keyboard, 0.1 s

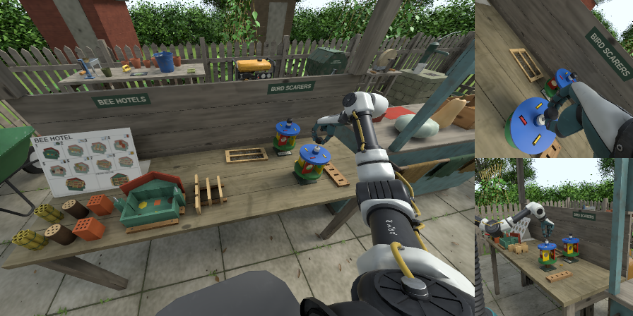R 371 425 582, 0 100 0, -54 0 84, 21, tips 15 27 124, 24 62 126, 6 64 126, -10 43 56, -22 42 51. Base. Camera 689, 0 68 73, 100 0 0

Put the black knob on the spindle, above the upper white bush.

> f2 x15 middle 0 -1 -1
